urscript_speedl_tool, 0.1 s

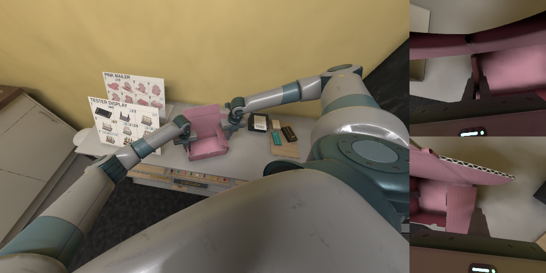R 138 709 443, -6 100 -2, 97 7 22, 0. L -107 770 396, 0 100 0, 97 0 23, 9. Base. Head -26 57. Camera 1655, 0 84 54, 100 0 0

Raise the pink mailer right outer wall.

speedl(in_tool([-0.003, 0.097, -0.044, -0.37, 0.02, 0.00]), a=5) # right
rq_move(254) # right
speedl(in_tool([-0.003, 0.004, -0.002, 0.00, 0.00, 0.00]), a=5) # left
rq_move(243) # left
set_base([0.000, 0.000, 0.00])
set_head([0.00, 0.00])
